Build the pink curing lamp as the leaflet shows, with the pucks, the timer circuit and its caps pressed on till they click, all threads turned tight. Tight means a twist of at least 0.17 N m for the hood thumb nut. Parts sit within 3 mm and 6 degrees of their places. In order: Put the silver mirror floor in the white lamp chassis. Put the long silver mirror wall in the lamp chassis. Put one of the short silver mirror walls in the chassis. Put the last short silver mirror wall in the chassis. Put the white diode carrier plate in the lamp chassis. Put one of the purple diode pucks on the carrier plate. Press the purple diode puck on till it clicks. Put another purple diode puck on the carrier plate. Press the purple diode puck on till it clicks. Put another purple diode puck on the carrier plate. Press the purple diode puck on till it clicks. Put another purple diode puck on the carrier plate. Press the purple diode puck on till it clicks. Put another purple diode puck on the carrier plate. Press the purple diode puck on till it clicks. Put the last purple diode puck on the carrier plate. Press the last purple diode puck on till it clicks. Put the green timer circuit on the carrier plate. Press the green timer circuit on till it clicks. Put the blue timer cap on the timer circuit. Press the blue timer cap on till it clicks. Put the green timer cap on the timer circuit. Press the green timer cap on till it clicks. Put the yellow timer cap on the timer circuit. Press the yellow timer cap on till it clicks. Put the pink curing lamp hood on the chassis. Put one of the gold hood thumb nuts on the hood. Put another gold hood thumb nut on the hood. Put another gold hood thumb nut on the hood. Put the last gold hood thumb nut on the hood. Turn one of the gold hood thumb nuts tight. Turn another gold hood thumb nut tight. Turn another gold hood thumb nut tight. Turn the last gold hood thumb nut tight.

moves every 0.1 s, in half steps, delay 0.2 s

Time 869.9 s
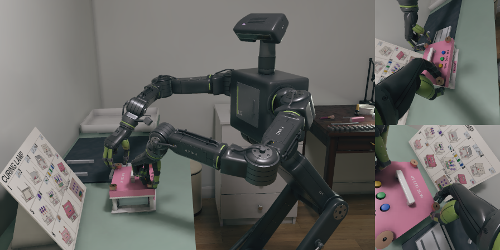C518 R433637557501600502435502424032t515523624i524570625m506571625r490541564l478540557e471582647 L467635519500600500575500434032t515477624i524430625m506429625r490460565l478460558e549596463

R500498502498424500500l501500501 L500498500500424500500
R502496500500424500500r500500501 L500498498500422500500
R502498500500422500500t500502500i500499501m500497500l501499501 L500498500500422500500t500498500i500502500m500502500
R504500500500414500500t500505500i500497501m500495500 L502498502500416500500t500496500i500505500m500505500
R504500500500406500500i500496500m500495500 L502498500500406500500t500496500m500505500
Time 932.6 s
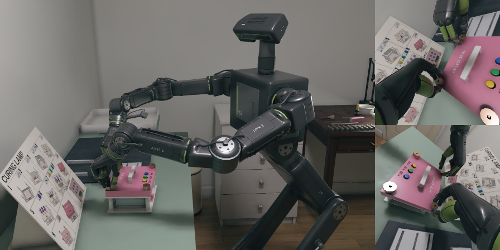C518 R433637558502600501484501401015t515532624i523564625m505560623r490543556l478542551e471586647 L433636518500600501579501439015t510467623i524438625m505437625r490457556l478458551e524597487

hold
Rt503519493i499489496m500495498 L506498505t499482494i498510497m500509496
Rt501506498i500496499m500498499 Lt499494498i499503499m500503499
Rt500499500i500501500m500501500 Lt500501500i500499500m500499500
Rt500497500i499503500m500503500 Lt500503500i500497500m500497500
Rt500496500i499505500m500505500 Lt500504500i500495500m500495500
Rt500493500i500507500m500508501r500498504l500499502 L504498500t502507500i500493500m501493500r500502504l500502503
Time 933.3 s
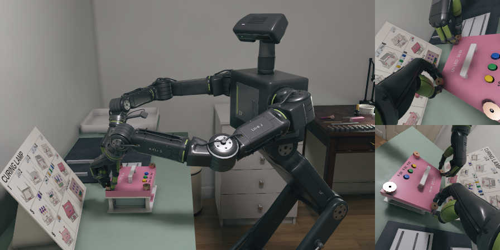C518 R433637558502600501484501401019t515529624i523566625m505562624r490543556l478542551e471586647 L433636518500600501576501435020t511471624i524437625m505435625r490457556l478458551e524597488

Ri501504500r500499504l500498505 Lt503506500m501495500r500501504l500501503
Rt500497500i501501500m501504501r500498507l500499504 Lm501498500r500502507l501502506
R502496500 L502494500t502501500r500500504l501501503
R504480500r500500503l501500502 L502480500r500500503l501502503
R504460502t500493500i500506500m500507500r500500502e498478500 L504464498t501507500i500493500m500493500r500500502l501501503
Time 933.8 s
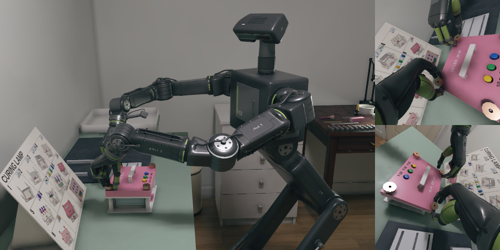C518 R433637558502600501484501401032t515523624i524571625m506570625r490540563l478540556e471586647 L433636518500600501575500434033t514477624i524430625m506429625r490459562l478460556e524597488

R507450513500502500500t500487500i500512500m500513500r500500502l500500502e499470510 L510454495t500512500i500487500m500488500r500500502
R514450525500504500500i500511500l500500502 L519452490500496500500r500500502e508478479
R526458550502510500500r500500502 L538460477500492500500
R532460571500514500500 L553464464500490500500r500501501
R537468583500516500500 L568474456502488498500l500500501
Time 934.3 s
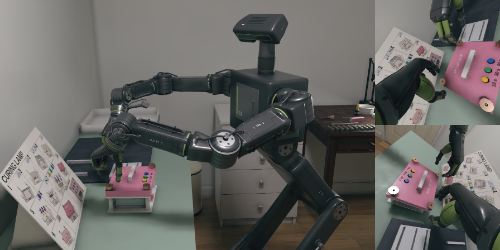C518 R436625564501600501479501402056t515511624i524582625m506582625r490541566l478540559e473578654 L437625516499600500577501437056t515488624i524418625m506418625r490459565l479461559e527593482

R539468586500518500500l501499501 L572472452502486500500
R539468584500518500500 L575472450500484500500t500500501
R535468579500516500500 L574474452500484498500
R529476563502512498500 L570474454500486498500
R520482544502508498500 L564476457500488500500
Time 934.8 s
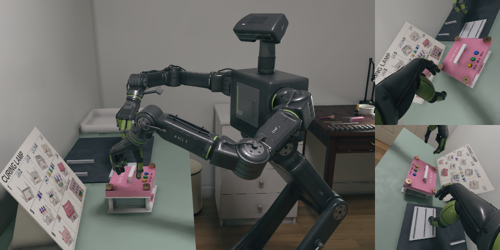C518 R446617587500600500464500407057t515510624i524582625m506583625r490541567l479539560e484575678 L456618502499600500585501448057t515489624i524417625m506417625r490460566l479461560e544594466

R512490523 L549482466500490500500
R505496508500502500500 L536486475500494498500
L521492488500496498500
L508496495
hold
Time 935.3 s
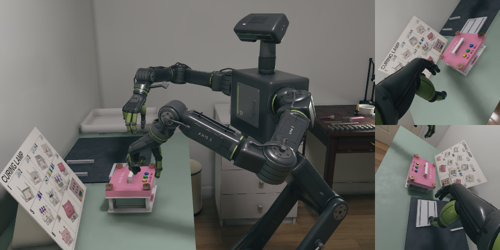C518 R448615593501600501460501408057t515510624i524582625m506583625r490541567l479539560e489575683 L468614494500600500589500455057t515489625i524417625m506417625r490460566l479461560e555593459

hold
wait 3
L500498502
hold
L502498502
hold
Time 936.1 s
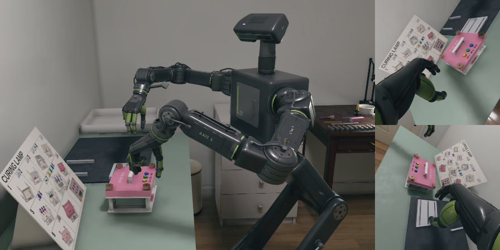C518 R448615593501600501460501408057t515510624i524582625m506583625r490541567l479539560e488575683 L468614494500600500589500455057t515489625i524417625m506417625r490460566l479461560e555593459

hold
hold
hold
hold
hold
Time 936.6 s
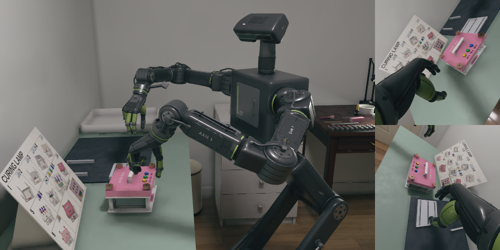C518 R448615593501600501460501408057t515510624i524582625m506583625r490541567l479539560e488575683 L468614494500600500589500455057t515489625i524417625m506417625r490460566l479461560e555593459

hold
hold
hold
hold
hold
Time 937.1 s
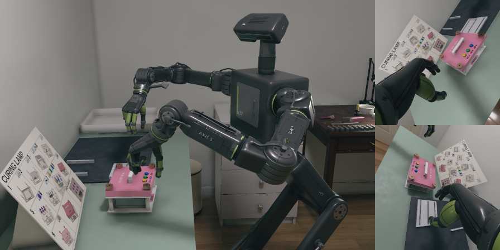C518 R448615593501600501460501408057t515510624i524582625m506583625r490541567l479539560e488575683 L468614494500600500589500455057t515489625i524417625m506417625r490460566l479461560e555593459

done
